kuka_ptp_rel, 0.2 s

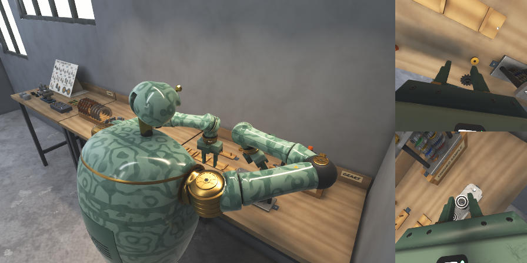R joints 109 49 -94 130 116 -129 -16, 457 -245 1026, 40 -32 -86, -63 -78 -1, 31. L joints 88 15 -81 101 123 -122 -44, 436 15 949, -1 0 -100, 17 -98 0, 46. Torso joints 295. Base. Camera -324 -532 1648, 68 55 -49, 62 -78 -2

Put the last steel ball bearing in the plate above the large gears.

R: PTP_REL {A1 0.27, A2 -1.40, A3 -1.17, A4 0.60, A5 0.11, A6 -0.23, A7 2.88}
R: GRIP(20.7)
L: PTP_REL {A1 -0.19, A2 0.22, A3 0.09, A4 0.25, A5 -0.35, A6 0.28, A7 0.25}
